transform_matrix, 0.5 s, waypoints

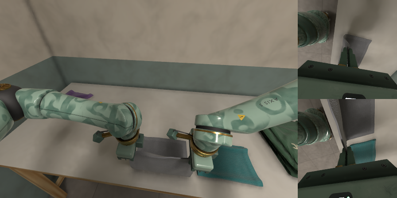R 370 -107 985, 15 -1 -99, 99 -1 15, 3. L 373 105 986, 14 0 -99, 99 2 14, 4. Base. Head 8 38. Camera 139 12 1422, 78 11 -62, 14 -99 0
right matrix: 0.012 0.989 0.149 0.370 1.000 -0.011 -0.007 -0.107 -0.005 0.149 -0.989 0.985; gripper: 0.003
left matrix: -0.018 0.989 0.145 0.373 1.000 0.017 0.005 0.105 0.002 0.145 -0.989 0.986; gripper: 0.004
base: 0.000 0.000 0.000
head: 0.139 0.665

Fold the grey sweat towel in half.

right matrix: 0.010 1.000 0.015 0.313 1.000 -0.009 -0.007 -0.107 -0.007 0.015 -1.000 0.931; gripper: 0.000
left matrix: -0.017 1.000 0.010 0.317 1.000 0.017 0.007 0.106 0.007 0.010 -1.000 0.932; gripper: 0.000
